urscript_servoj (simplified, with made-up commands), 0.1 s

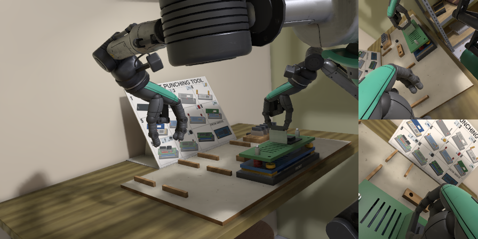R joints 4 13 -28 139 -8 -99 29, 376 -103 947, 3 -1 -100, 100 -1 3, 23, tips 15 21 124, 16 72 125, 6 45 63, -10 42 56, -22 42 51. L joints 78 80 -78 101 122 -76 -75, 407 313 1001, -1 0 -100, 0 100 0, 48, tips 15 -15 124, 23 -78 125, 7 -78 126, -10 -40 66, -21 -39 59. Torso joints 307. Base. Camera -152 800 1178, 71 -67 -18, -70 -71 -9
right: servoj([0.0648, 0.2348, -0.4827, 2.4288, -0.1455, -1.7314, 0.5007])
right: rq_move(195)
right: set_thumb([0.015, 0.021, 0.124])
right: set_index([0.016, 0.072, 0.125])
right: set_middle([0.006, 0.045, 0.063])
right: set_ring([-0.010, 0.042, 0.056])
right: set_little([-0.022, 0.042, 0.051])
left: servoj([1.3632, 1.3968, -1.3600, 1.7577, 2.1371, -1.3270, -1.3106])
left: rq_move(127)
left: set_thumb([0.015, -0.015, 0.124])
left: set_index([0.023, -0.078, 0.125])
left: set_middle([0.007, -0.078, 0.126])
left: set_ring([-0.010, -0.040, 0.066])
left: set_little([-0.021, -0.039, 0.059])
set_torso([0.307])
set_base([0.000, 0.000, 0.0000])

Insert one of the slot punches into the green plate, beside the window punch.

right: servoj([0.0665, 0.2320, -0.4930, 2.4177, -0.1667, -1.7326, 0.5128])
right: rq_move(235)
right: set_thumb([0.016, 0.035, 0.121])
right: set_index([0.017, 0.057, 0.122])
right: set_ring([-0.010, 0.043, 0.056])
left: set_index([0.024, -0.078, 0.125])
left: set_middle([0.007, -0.079, 0.125])
left: set_little([-0.022, -0.040, 0.059])
set_base([0.000, 0.000, 0.0001])
